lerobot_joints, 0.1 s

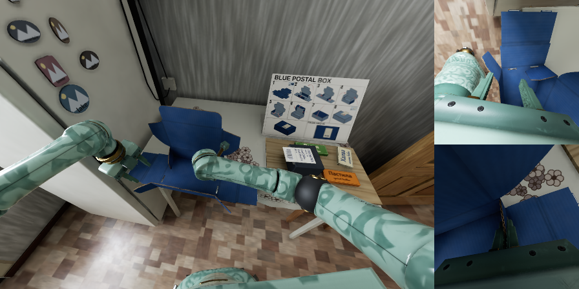R joints 52 10 -73 89 56 -122 135, 500 -52 781, 44 -24 -86, -45 -89 2, 3. L joints 54 52 -54 110 99 -100 136, 469 234 862, 11 -21 -97, 83 -51 20, 56. Torso joints 302. Base. Head -6 49. Camera 156 -8 1335, 66 -6 -75, -10 -100 0
{"right_j1.pos": 52.1, "right_j2.pos": 9.8, "right_j3.pos": -73.1, "right_j4.pos": 89.3, "right_j5.pos": 56.1, "right_j6.pos": -122.0, "right_j7.pos": 135.5, "right_grip.pos": 3, "left_j1.pos": 53.7, "left_j2.pos": 52.1, "left_j3.pos": -54.3, "left_j4.pos": 109.8, "left_j5.pos": 99.2, "left_j6.pos": -100.1, "left_j7.pos": 136.2, "left_grip.pos": 51, "t1.pos": 302.2, "forward.pos": 0.0, "left.pos": 0.0, "turn_left.pos": 0.0, "pan.pos": -5.6, "tilt.pos": 48.8}

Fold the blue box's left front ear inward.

{"right_j1.pos": 52.3, "right_j2.pos": 9.4, "right_j3.pos": -73.7, "right_j4.pos": 87.4, "right_j5.pos": 56.6, "right_j6.pos": -120.7, "right_j7.pos": 133.6, "right_grip.pos": 0, "left_j1.pos": 47.1, "left_j2.pos": 62.2, "left_j3.pos": -51.9, "left_j4.pos": 116.1, "left_j5.pos": 101.5, "left_j6.pos": -93.3, "left_j7.pos": 137.3, "left_grip.pos": 51, "t1.pos": 301.6, "forward.pos": 0.0, "left.pos": 0.1, "turn_left.pos": 0.0, "pan.pos": -5.6, "tilt.pos": 48.8}
